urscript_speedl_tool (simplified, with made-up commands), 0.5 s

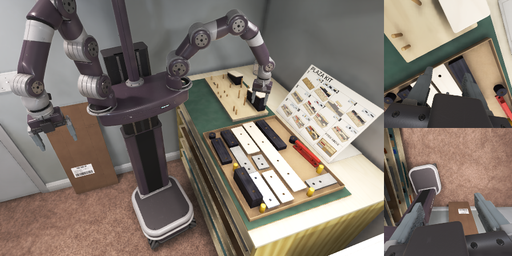R -480 568 582, 0 100 0, -88 0 -47, 94. L 358 759 1071, 0 100 0, 93 0 -37, 55. Base. Camera 919, -1 66 75, 100 2 0

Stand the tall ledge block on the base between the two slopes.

right: speedl(in_tool([0.000, 0.001, 0.000, 0.00, 0.00, 0.00]), a=5)
right: rq_move(0)
left: speedl(in_tool([-0.237, 0.034, 0.025, 0.01, 0.01, 1.16]), a=5)
left: rq_move(105)
set_base([0.000, 0.000, 0.000])
